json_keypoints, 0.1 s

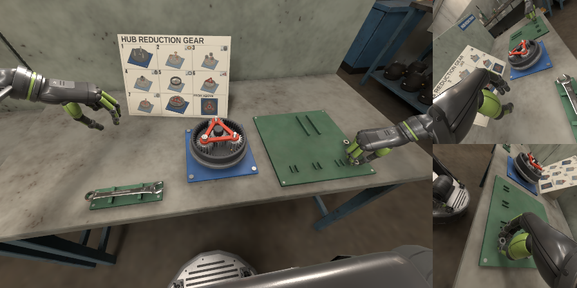R 344 -517 15, -1 0 -100, 32 95 0, 10, tips 15 34 125, 24 60 126, 6 57 125, -10 40 61, -21 40 55. L 478 221 171, 6 -17 -98, -34 93 -18, 26, tips 15 -27 124, 23 -67 126, 6 -67 125, -10 -40 66, -21 -39 59. Base. Head -9 50. Camera 97 -13 489, 63 -10 -77, -16 -99 0
{"right": {"points": [344.6, -517.0, 134.9, 339.0, -531.2, 14.9, 348.5, -503.1, 14.8], "thumb": [15.1, 33.7, 124.6], "index": [23.7, 59.7, 125.5], "middle": [5.9, 57.0, 125.3], "ring": [-9.7, 39.9, 60.7], "little": [-21.1, 40.0, 54.9]}, "left": {"points": [471.5, 241.3, 288.9, 470.6, 242.4, 166.7, 485.9, 200.3, 174.7], "thumb": [15.0, -26.5, 124.3], "index": [23.3, -67.0, 125.6], "middle": [6.1, -67.1, 125.1], "ring": [-9.9, -40.1, 65.7], "little": [-20.9, -38.6, 59.3]}, "base": [0.0, 0.0, 0.000], "head": [-0.157, 0.874]}

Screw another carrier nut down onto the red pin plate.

{"right": {"points": [344.6, -516.8, 142.5, 340.5, -526.3, 22.5, 346.9, -507.3, 22.4], "thumb": [16.7, 46.8, 120.4], "index": [22.6, 53.4, 123.5], "middle": [6.4, 51.8, 123.2], "ring": [-9.7, 40.1, 58.9], "little": [-20.9, 40.2, 53.7]}, "left": {"points": [471.6, 241.3, 288.8, 470.7, 242.4, 166.7, 486.0, 200.2, 174.7], "thumb": [15.0, -26.6, 124.4], "index": [23.3, -67.0, 125.7], "middle": [6.1, -67.9, 125.4], "ring": [-10.0, -39.9, 65.1], "little": [-20.6, -38.6, 59.4]}, "base": [0.1, 0.1, 0.000]}
